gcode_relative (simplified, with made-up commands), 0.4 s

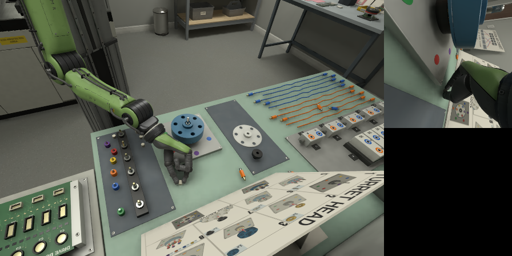R 568 -298 863, 47 -61 -64, 79 61 0, 0, tips 15 37 124, 16 58 126, 7 43 70, -10 41 62. Base. Camera 701 -514 1365, -30 60 -74, 87 49 5

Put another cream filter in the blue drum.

G91 G1 X0.5 Y-0.2 Z9.2 A6.7 B4.9 C-6.2 S0.5
M100 (thumb) -1.0 -3.5 1.6
M100 (index) -1.5 3.3 0.8
M100 (middle) 0.0 1.1 -1.6
M100 (ring) 0.0 1.0 -1.5
